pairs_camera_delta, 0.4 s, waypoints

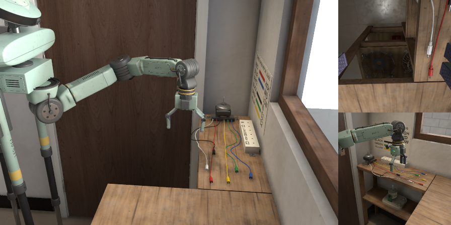R 64 65 1340, -1 93 37, 99 6 -11, 120. Base. Camera 769, 1 -91 -42

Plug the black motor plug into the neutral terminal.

position x=+0 y=+1 z=+0 grip=+1 | base forward=+65 left=+0 turn_left=+0.0
